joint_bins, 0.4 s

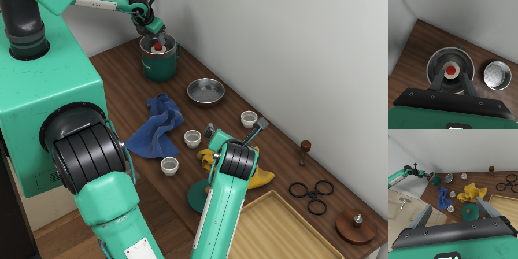R joints 6 38 -10 137 -112 70 12, 451 -144 355, 40 75 -54, 64 -64 -43, 110. L joints 30 71 -48 93 -125 57 46, 573 568 160, 35 14 -92, 37 -93 0, 44. Torso joints 881. Base. Camera -89 -986 1386, 33 63 -71, 88 -47 -1

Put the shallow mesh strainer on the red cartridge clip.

128 128 128 128 128 128 128 255 138 114 126 148 122 144 113 62 128 128 128 128
